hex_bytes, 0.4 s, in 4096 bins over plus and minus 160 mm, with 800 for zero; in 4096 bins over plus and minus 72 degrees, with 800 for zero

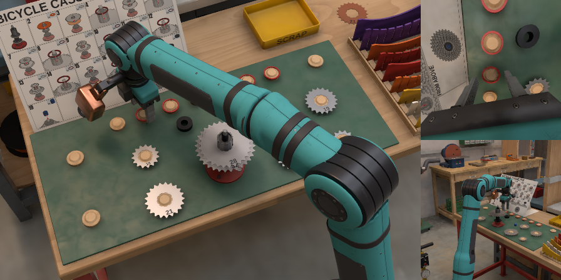R -189 1109 809, 0 100 0, 60 0 -80, 59. Camera 1143, -2 84 54, 100 2 0

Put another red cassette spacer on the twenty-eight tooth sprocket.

80780387C800800800778
